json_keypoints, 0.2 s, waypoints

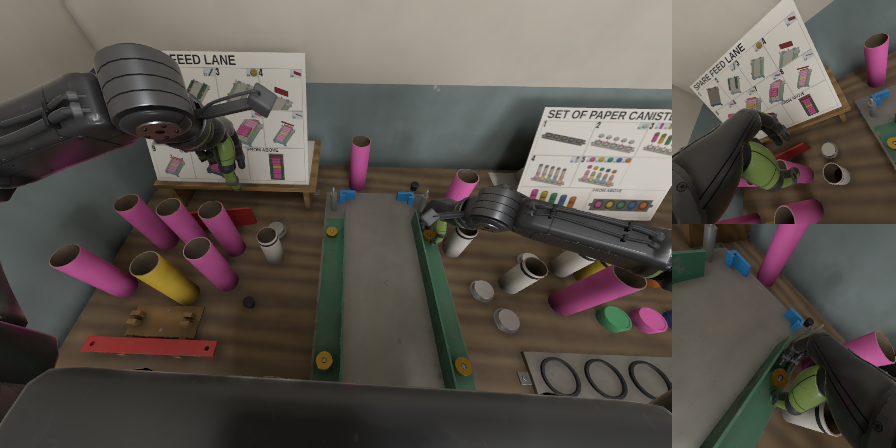R 452 -219 75, -9 0 -100, 98 18 -9, 34, tips 15 22 124, 24 71 126, 6 71 126, -10 41 66, -21 39 60. L 422 204 291, -1 0 -100, -96 -26 1, 40, tips 15 -19 124, 24 -74 125, 6 -74 125, -10 -40 66, -21 -39 59. Base. Head 3 55. Camera 95 3 609, 57 3 -82, 5 -100 0
{"right": {"points": [462.9, -218.5, 194.3, 425.4, -223.7, 77.2, 478.3, -213.7, 72.4], "thumb": [14.6, 22.3, 124.1], "index": [24.2, 71.4, 125.5], "middle": [5.9, 71.2, 125.6], "ring": [-9.8, 40.5, 66.4], "little": [-21.1, 38.8, 59.6]}, "left": {"points": [423.3, 204.7, 410.6, 392.9, 196.2, 290.9, 451.2, 212.1, 290.3], "thumb": [15.2, -18.8, 124.3], "index": [23.7, -74.0, 125.5], "middle": [5.9, -74.5, 124.9], "ring": [-9.6, -40.3, 65.9], "little": [-21.5, -39.0, 59.4]}, "base": [0.0, 0.0, 0.000], "head": [0.051, 0.958]}

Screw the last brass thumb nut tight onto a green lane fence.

{"right": {"points": [462.9, -218.3, 194.0, 430.2, -222.4, 76.5, 473.4, -214.3, 72.5], "thumb": [14.6, 26.3, 124.1], "index": [24.2, 65.4, 125.5], "middle": [5.9, 65.2, 125.6], "ring": [-9.8, 40.6, 66.4], "little": [-20.9, 38.7, 59.7]}, "left": {"points": [423.2, 204.8, 410.5, 393.0, 196.3, 290.8, 451.2, 212.2, 290.2], "thumb": [15.1, -18.4, 124.3], "middle": [5.9, -74.4, 125.0], "ring": [-9.6, -40.3, 66.0], "little": [-21.3, -39.0, 59.4]}, "base": [-0.1, -0.1, 0.000]}
